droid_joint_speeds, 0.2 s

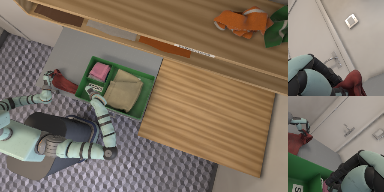R joints 25 87 -9 122 123 -50 -12, 457 -245 973, 17 26 -95, 52 79 31, 0, tips 10 36 102, 18 41 105, 3 42 105. L joints 26 26 -52 115 -32 -103 131, 502 135 845, 84 10 -54, -44 -45 -78, 1, tips 14 -30 105, 18 -43 106, 5 -44 106. Torso joints 190. Base. Camera 322 -680 2073, 19 7 -98, 34 -94 0

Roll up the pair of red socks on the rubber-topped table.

[0.00, 0.00, 0.00, 0.00, 0.00, 0.00, 0.00, 1.00, 0.000, 0.000, 0.000, 0.000, 0.000, 0.000, 0.000, 0.000, 0.000, -0.01, -0.04, -0.05, -0.06, -0.11, -0.05, 0.03, 1.00, 0.000, 0.000, 0.000, 0.000, 0.000, 0.000, 0.000, 0.000, 0.000, 0.000, 0.000, 0.000, 0.00]
